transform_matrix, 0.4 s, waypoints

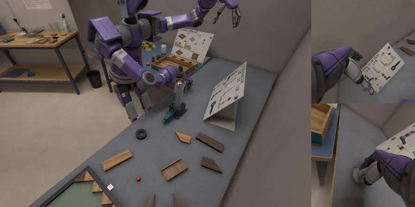R 309 270 846, -1 0 -100, 51 86 0, 18, tips 15 29 124, 24 62 125, 6 63 125, -10 40 63. L 464 321 1334, 0 0 -100, -100 0 0, 96, tips 15 12 123, 21 -106 124, 4 -106 125, -13 -107 122. Base. Camera 789 -593 1546, -52 53 -67, 74 68 -3
right matrix: -0.863 0.506 -0.006 0.309 0.506 0.863 0.003 0.270 0.007 -0.001 -1.000 0.846; gripper: 0.018; thumb: 0.015 0.029 0.124; index: 0.024 0.062 0.125; middle: 0.006 0.063 0.125; ring: -0.010 0.040 0.063
left matrix: -0.001 -1.000 0.000 0.464 -1.000 0.001 0.002 0.321 -0.002 0.000 -1.000 1.334; gripper: 0.096; thumb: 0.015 0.012 0.123; index: 0.021 -0.106 0.124; middle: 0.004 -0.106 0.125; ring: -0.013 -0.107 0.122
base: 0.000 0.000 0.000

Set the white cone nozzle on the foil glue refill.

right matrix: -0.849 0.528 -0.006 0.310 0.528 0.849 0.003 0.270 0.007 0.000 -1.000 0.879; gripper: 0.003; thumb: 0.016 0.042 0.120; index: 0.023 0.056 0.124; middle: 0.006 0.057 0.123; ring: -0.010 0.040 0.059
